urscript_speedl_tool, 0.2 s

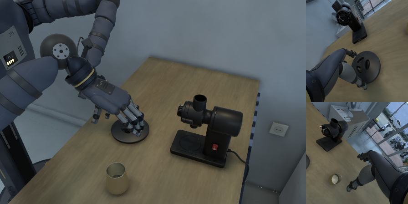R -86 431 465, 0 100 0, 99 0 -16, 96, tips 15 -12 123, 21 106 124, 4 106 125, -13 107 122, -28 104 102. L -115 646 731, 9 100 -1, -99 9 12, 96, tips 15 12 123, 24 -106 124, 6 -107 125, -10 -40 66, -21 -39 59. Base. Camera 717, 1 61 79, 100 -1 0

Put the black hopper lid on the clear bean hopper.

speedl(in_tool([0.000, 0.000, 0.000, 0.00, 0.00, 0.00]), a=5) # right
rq_move(0) # right
set_thumb([0.000, 0.000, 0.000]) # right
set_index([0.000, 0.000, 0.000]) # right
set_middle([0.000, 0.000, 0.000]) # right
set_ring([0.000, 0.000, 0.000]) # right
set_little([0.000, 0.000, 0.000]) # right
speedl(in_tool([0.004, 0.013, 0.100, 0.00, 0.00, -0.02]), a=5) # left
rq_move(0) # left
set_thumb([0.000, 0.000, 0.000]) # left
set_index([0.000, 0.000, 0.000]) # left
set_middle([0.000, 0.000, 0.000]) # left
set_ring([0.000, 0.000, 0.000]) # left
set_little([0.000, 0.000, 0.000]) # left
set_base([0.000, 0.000, 0.00])
